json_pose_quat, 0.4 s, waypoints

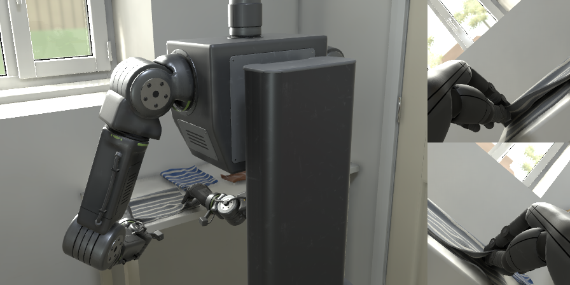R 516 -96 824, 78 14 -61, 60 11 80, 0, tips 13 34 105, 20 41 105, 4 41 106, -11 39 102, -23 40 92. L 514 120 824, 79 -11 -60, -60 8 -80, 0, tips 12 -36 105, 18 -44 106, 2 -39 106, -11 -38 102, -24 -40 92. Base. Camera -681 532 1420, 82 -50 -29, -53 -85 -3
{"right": {"position": [0.516, -0.096, 0.824], "rotation": [0.284, 0.575, 0.688, 0.340], "gripper": 0.000, "thumb": [0.013, 0.034, 0.105], "index": [0.020, 0.041, 0.105], "middle": [0.004, 0.041, 0.106], "ring": [-0.011, 0.039, 0.102], "little": [-0.023, 0.040, 0.092]}, "left": {"position": [0.514, 0.120, 0.824], "rotation": [0.292, -0.588, 0.675, -0.337], "gripper": 0.000, "thumb": [0.012, -0.036, 0.105], "index": [0.018, -0.044, 0.106], "middle": [0.002, -0.039, 0.106], "ring": [-0.011, -0.038, 0.102], "little": [-0.024, -0.040, 0.092]}, "base": [0.000, 0.000, 0.000]}

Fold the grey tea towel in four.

{"right": {"position": [0.516, -0.097, 0.820], "rotation": [0.250, 0.592, 0.704, 0.304], "thumb": [0.015, 0.058, 0.094], "index": [0.016, 0.028, 0.099], "middle": [0.004, 0.033, 0.102], "ring": [-0.011, 0.038, 0.102]}, "left": {"position": [0.514, 0.121, 0.819], "rotation": [0.261, -0.602, 0.694, -0.295], "thumb": [0.015, -0.062, 0.094], "index": [0.016, -0.028, 0.099], "middle": [0.004, -0.032, 0.102], "little": [-0.023, -0.040, 0.092]}}
